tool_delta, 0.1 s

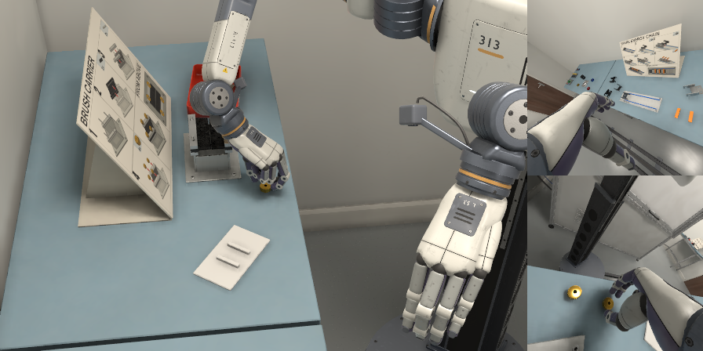R -7 1105 1229, 0 100 0, 94 0 -35, 30, tips 15 24 124, 23 69 126, 7 69 126, -10 40 66, -22 39 59. L 192 713 596, 0 100 0, 52 0 85, 96, tips 15 12 123, 21 -106 124, 4 -106 125, -13 -107 122, -28 -104 102. Camera 1998, -1 66 75, 100 1 0

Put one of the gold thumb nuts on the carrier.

R501501511500500500501t500501500m500499500r500500500l500500500 L500500500500500500500
